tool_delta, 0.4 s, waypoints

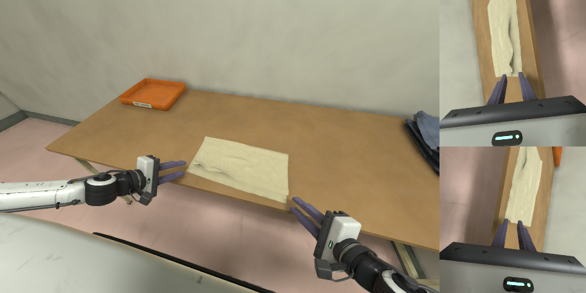R 253 489 180, -15 58 80, 13 -79 60, 26. L -151 485 324, 53 57 63, -17 79 -58, 33. Base. Head 15 48. Camera 1344, 0 74 67, 100 0 0

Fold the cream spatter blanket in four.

R521532518520492498485 L520467517480492502478 B500500500 E499500
